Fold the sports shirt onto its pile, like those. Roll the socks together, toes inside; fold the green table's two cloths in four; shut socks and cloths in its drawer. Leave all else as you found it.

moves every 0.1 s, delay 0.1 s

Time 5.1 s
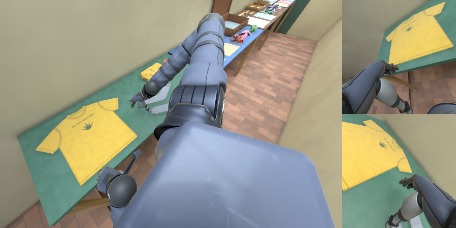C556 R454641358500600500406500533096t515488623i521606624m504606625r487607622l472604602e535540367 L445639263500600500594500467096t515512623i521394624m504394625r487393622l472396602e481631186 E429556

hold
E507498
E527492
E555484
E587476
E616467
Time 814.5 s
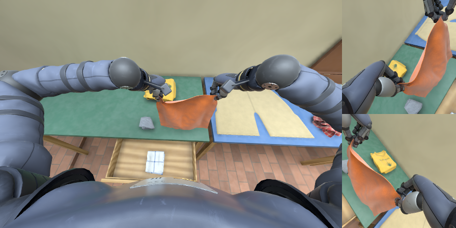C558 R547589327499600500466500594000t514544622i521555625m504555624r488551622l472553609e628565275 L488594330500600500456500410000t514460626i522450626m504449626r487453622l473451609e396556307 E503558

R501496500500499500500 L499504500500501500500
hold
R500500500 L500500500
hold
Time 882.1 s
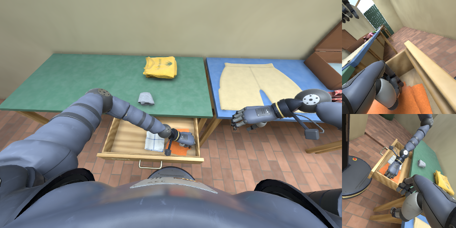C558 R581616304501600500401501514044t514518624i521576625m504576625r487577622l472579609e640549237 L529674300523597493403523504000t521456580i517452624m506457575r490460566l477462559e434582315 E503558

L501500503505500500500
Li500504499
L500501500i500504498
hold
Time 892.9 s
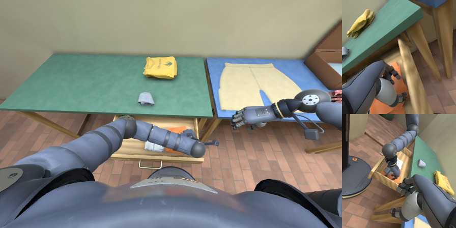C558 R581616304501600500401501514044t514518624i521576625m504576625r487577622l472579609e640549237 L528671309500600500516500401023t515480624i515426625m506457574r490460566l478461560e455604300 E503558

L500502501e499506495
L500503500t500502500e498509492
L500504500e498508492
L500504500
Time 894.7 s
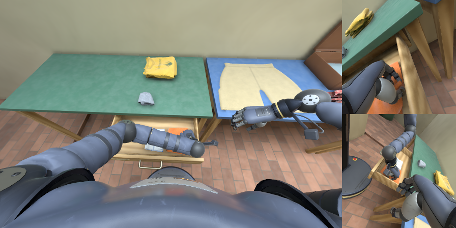C558 R581616304501600500401501514044t514518624i521576625m504576625r487577622l472579609e640549237 L528674311500600501516501401002t516466622i517440623m506457570r490460562l479461556e454608297 E503558

L499501502t500507502i499493502m500500502r500500502l500500502
L499501502t499510502i498490502m500501504l500500502
L499501503
Lt499506501i498492502m500500502r500500502l500500502
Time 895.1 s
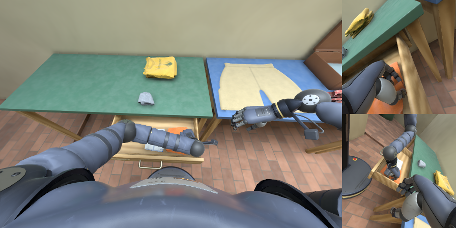C558 R581616304501600500401501514044t514518624i521576625m504576625r487577622l472579609e640549237 L528674311500600500516500401011t515473624i516436624m506458572r490460563l479461557e454607297 E503558

L499501503t500500501i499494502m500499502r500500503l500500502
Lt500493499i500501500m500499501r500500502
L499502503t501486497i501508498m500499498r500499498l500500498
Lt501481495i502515496m500500497r500500497l501500497
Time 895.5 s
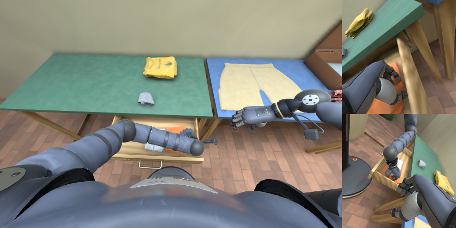C558 R581616304501600500401501514044t514518624i521576625m504576625r487577622l472579609e640549237 L528673312500600501516501401012t515472624i515433625m506457574r490460566l478461559e454607298 E503558

L500502502i502514496m500500497r500500497
L500501502t501491497m500500497r500500497l501499498
Lt501493498i501506498m500500497r500500497l501499498
Lt501495499i501505499m500500497l500500498
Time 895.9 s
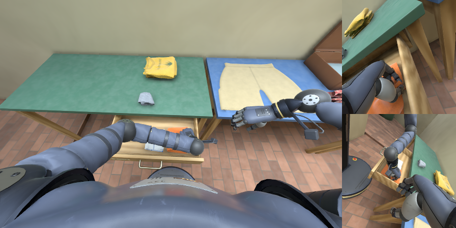C558 R581616304501600500401501514044t514518624i521576625m504576625r487577622l472579609e640549237 L528674313500600500516500401000t516460621i517443622m506457569r490460562l479460556e454607298 E503558

Lt500496499i500503499m500500497r500500497l500500498
Lt500498500i500501500m500500497l500500498
Lt499500501i499500501m500500497r500499497l500499498
Lt499502501i499498501m500499498
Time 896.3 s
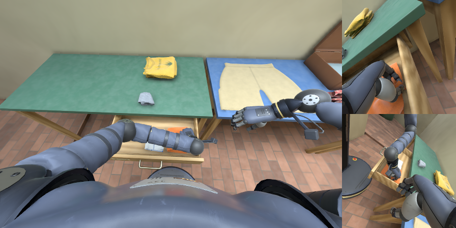C558 R581616304501600500401501514044t514518624i521576625m504576625r487577622l472579609e640549237 L528674313500600500516500401000t516461622i516443623m507457566r490460559l479460553e454607298 E503558

Lt499502501m500499500r499498500l500499500
Li500498501m500499502r499499502l500500501
Lt500497500i500503500m500500503l500501502
Lt501490497i501508498m500500501r500500501l500500501
Lt501487496i502512496m500500499r500499499l500500499
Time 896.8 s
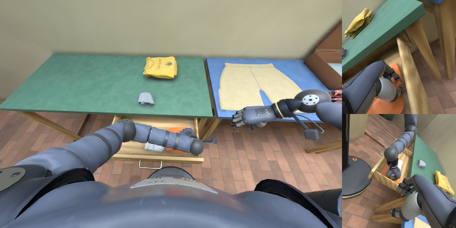C558 R581616304501600500401501514044t514518624i521576625m504576625r487577622l472579609e640549237 L528674313500600500516500401000t515462623i516442624m507456566r490458559l478459553e454607298 E503558

Lt501487495i502512495m500500497r500499498
Lr500499497l500499498
Lm500499498
Li502511496
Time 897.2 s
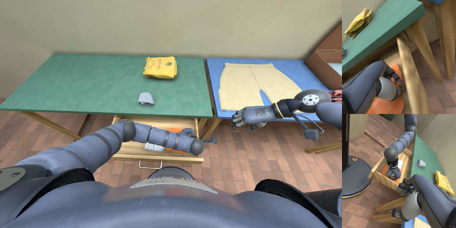C558 R581616304501600500401501514044t514518624i521576625m504576625r487577622l472579609e640549237 L528674313500600500516500401000t516460623i516444624m507456564r490458558l478459552e454607298 E503558

Lm500499499
hold
L499498500
L498494500
L498491500
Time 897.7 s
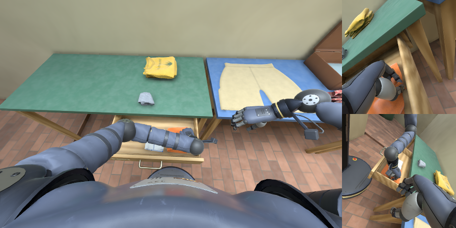C558 R581616304501600500401501514044t514518624i521576625m504576625r487577622l472579609e640549237 L528673313500600500516500401000t516460623i516444624m507455563r490457556l478458551e453607298 E503558

L498491499
L498491499
L498490499
L499490499
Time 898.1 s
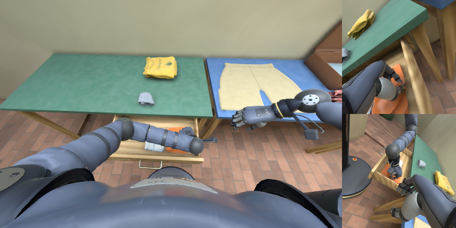C558 R581616304501600500401501514044t514518624i521576625m504576625r487577622l472579609e640549237 L527669313500600500516500401000t516460623i517444624m507455563r490457556l478458551e452606299 E503558

L498491499e499495505
L498491499
L498491500
L499493499
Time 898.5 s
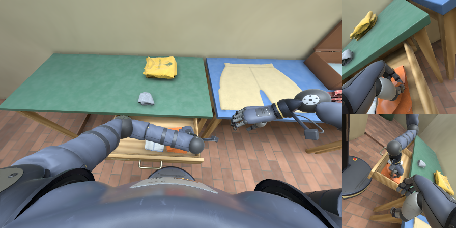C558 R581616304501600500401501514044t514518624i521576625m504576625r487577622l472579609e640549237 L526665312500600500516500401000t516460623i517444624m507455563r490457556l478458551e451605300 E503558

hold
L500499500
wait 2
L497496499500501500500
L494492498500503500500
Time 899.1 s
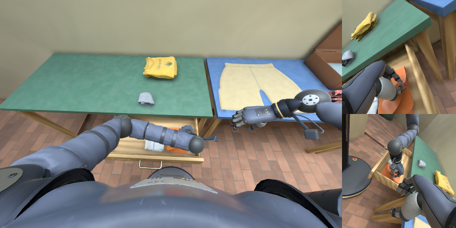C558 R581616304501600500401501514044t514518624i521576625m504576625r487577622l472579609e640549237 L526664312500600500516500401000t516460623i517444624m507455563r490457556l478458551e451604301 E503558

L492491498500503500500
L492491498500503500500
L492491498500504500500
L493491498500504500500
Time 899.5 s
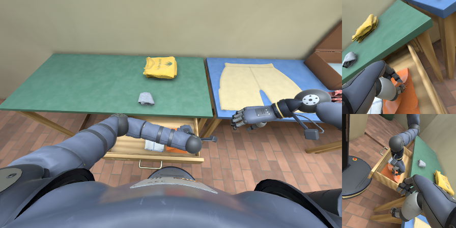C558 R581616304501600500401501514044t514518624i521576625m504576625r487577622l472579609e640549237 L523660312500600500512500401000t516460623i517444624m507455563r490457556l478458551e447603302 E503558

L492491498499503500500
L493491497499503500500
L493493496500505501500
L493496493500507501500
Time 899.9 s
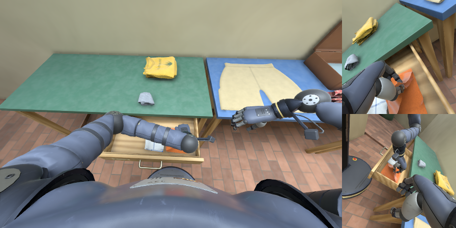C558 R581616304501600500401501514044t514518624i521576625m504576625r487577622l472579609e640549237 L520656311500600500507500400000t516460623i517444624m507455563r490457556l478458551e443601304 E503558

L494496492500507500500e491494505
L494496492500507500500
L494496493500507500500
L494497493500506500500
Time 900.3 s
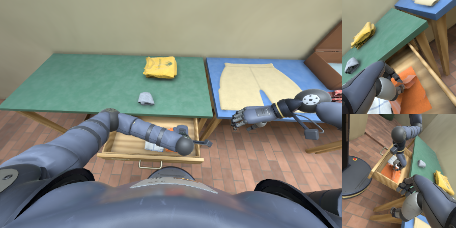C558 R581616304501600500401501514044t514518624i521576625m504576625r487577622l472579609e640549237 L517654308500600500496500400000t516460623i516444624m507455563r490457556l478458551e439599305 E503558

L496498495500504500500
hold
hold
hold
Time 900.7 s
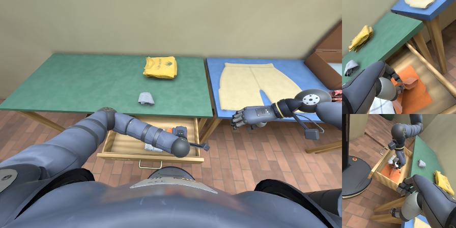C558 R581616304501600500401501514044t514518624i521576625m504576625r487577622l472579609e640549237 L516653306500600500490500400000t516460623i516444624m507455563r490457556l478458551e437598306 E503558

hold
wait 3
L502500503503495500500
L503500506506490500500
L505500507507488500500
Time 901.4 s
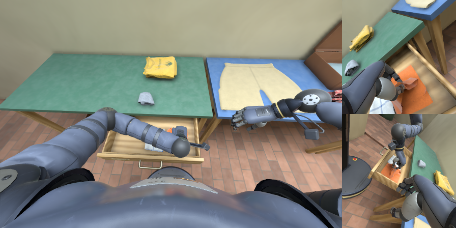C558 R581616304501600500401501514044t514518624i521576625m504576625r487577622l472579609e640549237 L516653306499600502493502400000t516460623i516444624m507455563r490457556l478458551e438598305 E503558

L505500508507488501500
L504499508507488501500e519505496
L504499507507488501500e519504496
L504500507507487501500e519505494
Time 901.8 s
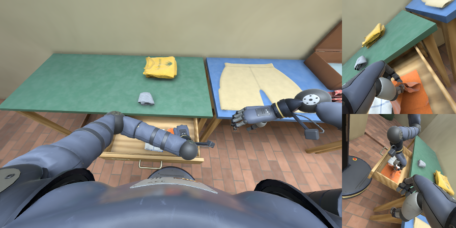C558 R581616304501600500401501514044t514518624i521576625m504576625r487577622l472579609e640549237 L518653310498599512511512401000t516460623i517444624m507455563r490457556l478458551e445602303 E503558

L504500507507488500500
L503500504505493500500
hold
hold
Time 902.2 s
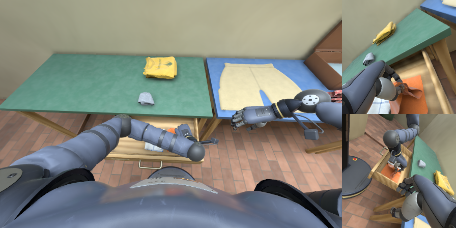C558 R581616304501600500401501514044t514518624i521576625m504576625r487577622l472579609e640549237 L519653313495598520526521406000t516460623i517444624m507455563r490457556l478458551e451604301 E503558

hold
hold
L498496501
L496492503
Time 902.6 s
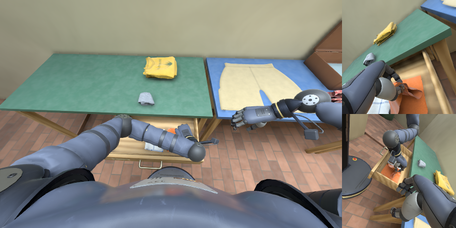C558 R581616304501600500401501514044t514518624i521576625m504576625r487577622l472579609e640549237 L519653313494598520526521406000t516460623i517444624m507455563r490457556l478458551e451604301 E503558

L495490504e499488511
L496491504e502481516
L499494505e503485512
L502498506e503493505
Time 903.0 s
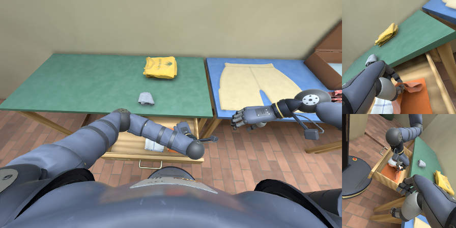C558 R581616304501600500401501514044t514518624i521576625m504576625r487577622l472579609e640549237 L518649315495598521526521406000t516460623i517444624m507455563r490457556l478458551e451599305 E503558

L502500504
hold
hold
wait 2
L501502502
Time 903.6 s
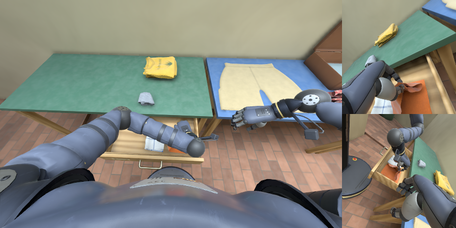C558 R581616304501600500401501514044t514518624i521576625m504576625r487577622l472579609e640549237 L518649316494598520526521406000t516460623i517444624m507455563r490457556l478458551e451597306 E503558

L502503504
L503504505
L503504505
L503503506
